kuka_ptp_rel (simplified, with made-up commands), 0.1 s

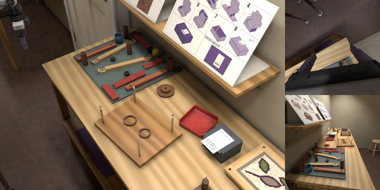R joints -116 103 75 116 -108 -97 -3, 477 341 1044, 0 0 -100, 0 100 0, 110. Torso joints 642. Base. Camera 700 -1158 2018, 16 69 -70, 96 -27 -4

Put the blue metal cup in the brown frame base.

SET_base({forward 28.3, left 0.7, turn_left 1.91})
